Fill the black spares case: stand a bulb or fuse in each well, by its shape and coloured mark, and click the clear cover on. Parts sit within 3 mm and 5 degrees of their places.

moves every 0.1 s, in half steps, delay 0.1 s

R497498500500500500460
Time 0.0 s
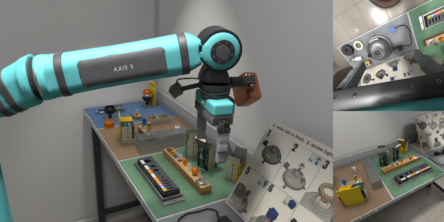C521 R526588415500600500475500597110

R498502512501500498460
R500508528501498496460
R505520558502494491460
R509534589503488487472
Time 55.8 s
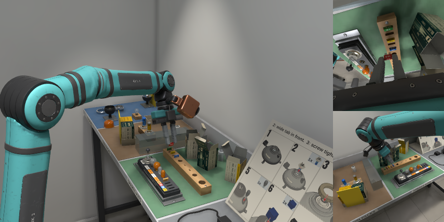C521 R506637517518591462590500543018

R488488358
R487498355
R487506355
R488518360
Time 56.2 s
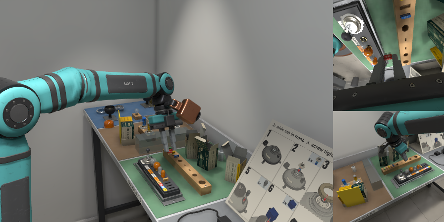C521 R505635495518591462590501543018

R489536369
R490548393
R493554428
R495546461
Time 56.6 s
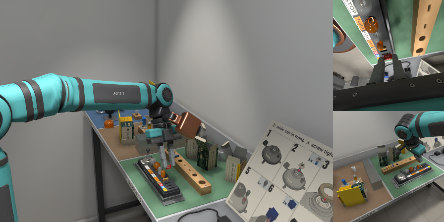C521 R503641476518591462590501543018

hold
hold
hold
hold
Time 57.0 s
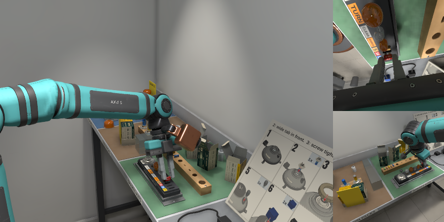C521 R503646473518590461590501543018

R498510499
R498520499
R498522499
hold
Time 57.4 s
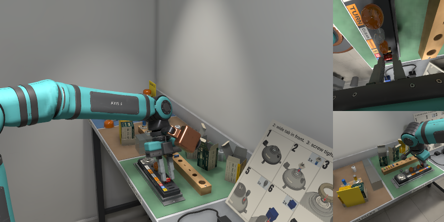C521 R503649473518590461590501543018

hold
hold
hold
hold
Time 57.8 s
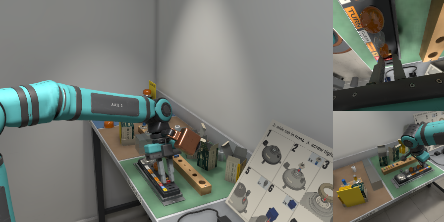C521 R503649473518590461590501543018

hold
R498498499500500500510
R498498499500500500508
hold
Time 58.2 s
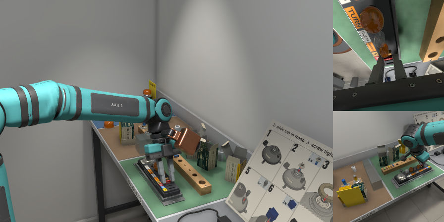C521 R503649473518590461590501543026

hold
R498496499
R500480500
R501462506
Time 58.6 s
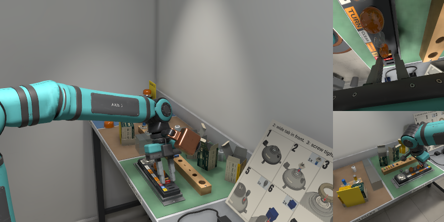C521 R503649473518590461590501543026

R507446536
R513440571
R521450609
R525464629
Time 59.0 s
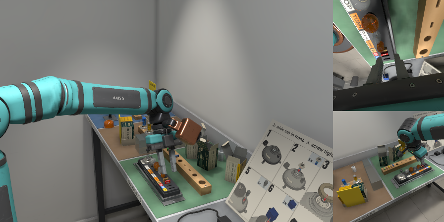C521 R505640481518590461590500543026

R526482641
R528496645
R528512642
R526528635
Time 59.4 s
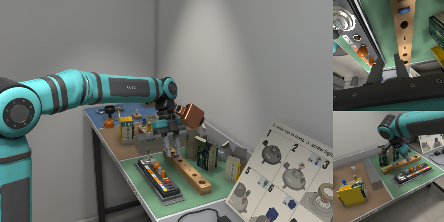C521 R509639504518590461590501543026

R519540605503500500500
R512546568
R507536533
hold
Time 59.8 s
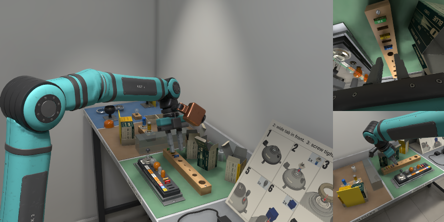C521 R512645517518591461590500543026

R499508504
hold
hold
hold
R500508497
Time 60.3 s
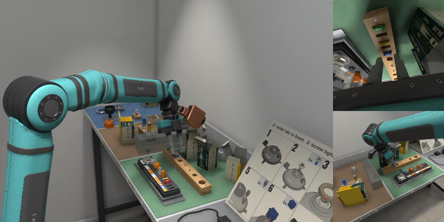C521 R512647518518591462590500543026

R500518497
R500520497
hold
hold
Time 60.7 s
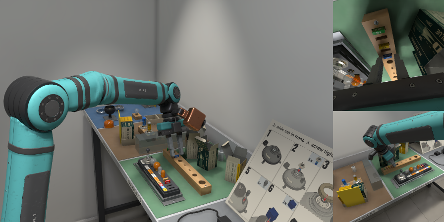C521 R512650518518591462590500543026

hold
hold
R498498499500500500488
hold
hold
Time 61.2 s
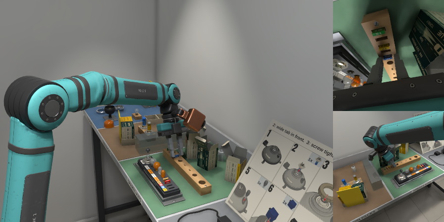C521 R512650518518591462590500543018

hold
R498492499
R498480499
R497464488
R494448469
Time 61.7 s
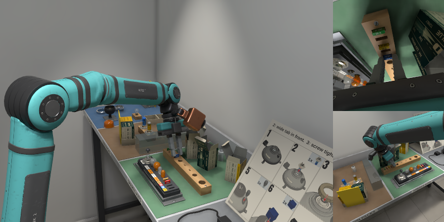C521 R512648518518591462590500543018

R490444439
R485452406
R482466381
R479478366
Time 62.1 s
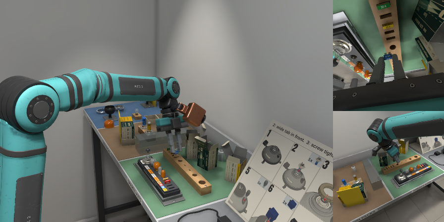C521 R510641507518591462590500543018

R477488362
R476496359
R477504362
R477512365
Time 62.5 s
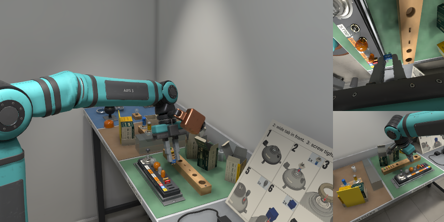C521 R507640483518591462590500543018

R479522384
R485532416
R490532449
hold
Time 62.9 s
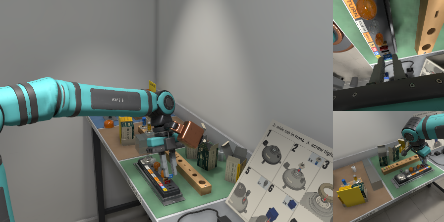C521 R505644471518591462590500543018

hold
hold
hold
R498510499
R500520497
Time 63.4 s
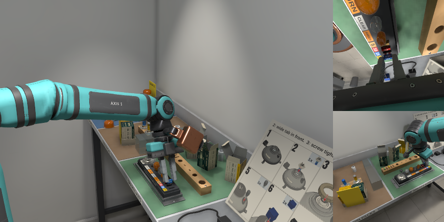C521 R505646470518591462590500543018

R500522497
hold
hold
hold
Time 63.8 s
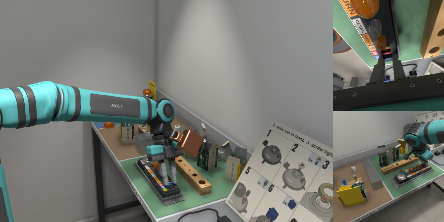C521 R505649469518591462590500543018

hold
R498498499500500500510
R498498499500500500508
hold
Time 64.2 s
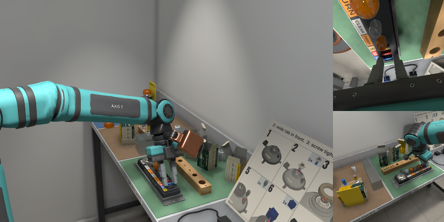C521 R505649469518591462590500543026

hold
R498494499
R499480502
R498464509
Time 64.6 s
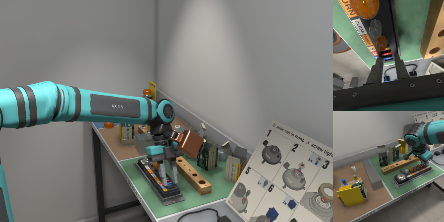C521 R505648470518591462590500543026

R502452540
R504448575
R507462610
R508476631
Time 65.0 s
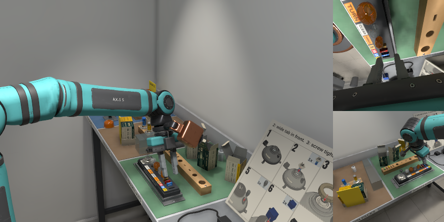C521 R505641478518591462590500543026

R508490639
R510496643
R510498643
R510500643
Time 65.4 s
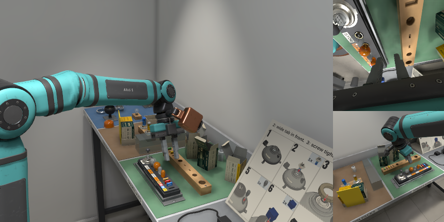C521 R507640500518591461590500543026

R508508639
R507518630
R505530601
R503538567
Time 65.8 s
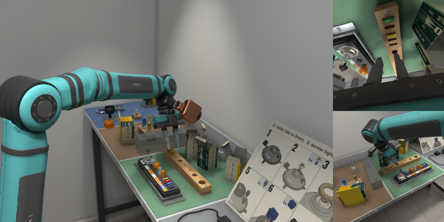C521 R508643521518590461590501543026

R501530531
hold
hold
hold
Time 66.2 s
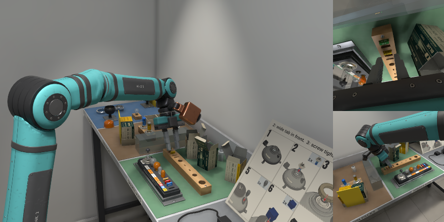C521 R508647525518591462590500543026

R498498499
hold
R498500499
R498510499
R500520497
R500520497
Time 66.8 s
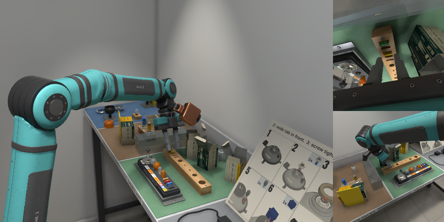C521 R508648526518591462590500543026

hold
hold
hold
R498496499
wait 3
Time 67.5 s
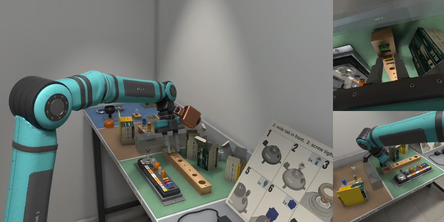C521 R508650526518591462590500543026

R498498499500500500488
hold
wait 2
R500492497
R498480496
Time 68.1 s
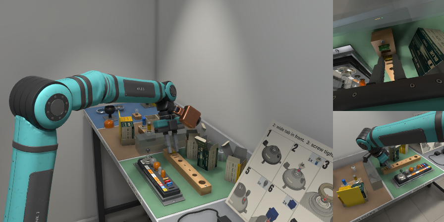C521 R508650526518591462590501543018

R498464486
R498448470
R496446441
R494452408
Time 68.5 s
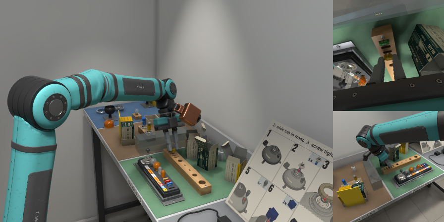C521 R508644522518591462590501543018

R493466383
R493478367
R492488361
R492492359
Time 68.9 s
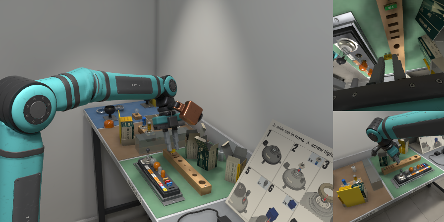C521 R508640504518591462590500543018

R492496359
R492500359
R492506361
R491514366
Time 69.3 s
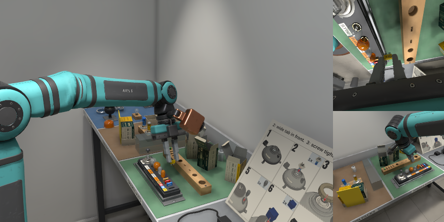C521 R507640485518591462590501543018

R494522385
R495530417
R497528449
R496520476
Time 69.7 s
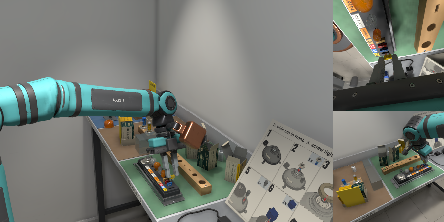C521 R506644467518591462590501543018

hold
R498502496
hold
hold
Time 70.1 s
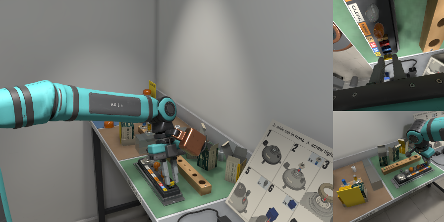C521 R506646466518591462590501543018

hold
R498508499
R498520499
R498520499
hold
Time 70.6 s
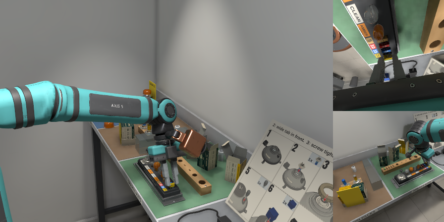C521 R506648466518591462590501543018

hold
hold
hold
R500498497500500500510
R500498497500500500508
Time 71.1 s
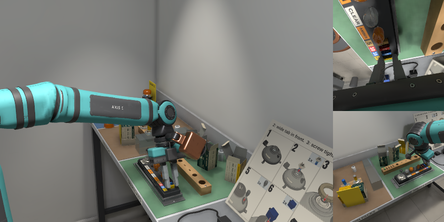C521 R506649466518591462590501543021

hold
R498498499
R498492499
R498478499
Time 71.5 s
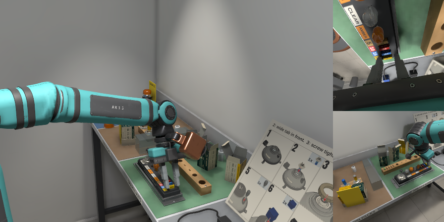C521 R506649466518591462590501543026

R501468493
R506462482
R507466478
hold
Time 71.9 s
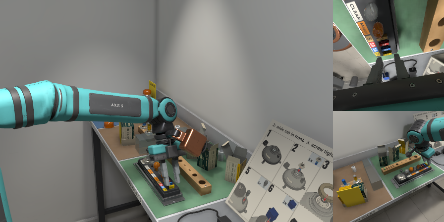C521 R507645465518591462590501543026

hold
hold
hold
R493502512497500498500
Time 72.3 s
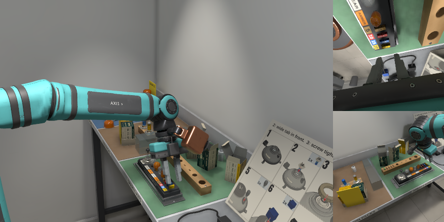C521 R508643464518591462590501543026

R486508524495500496500
R481518536494500495500
R480526538492500497500
R485528526494500498500
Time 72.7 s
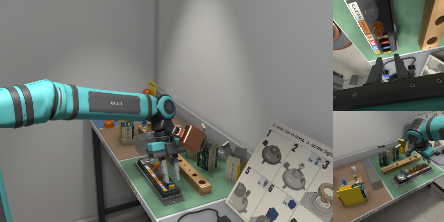C521 R506645468519589459590500543026

R490524515
R496514505498500499500
R497506500
hold
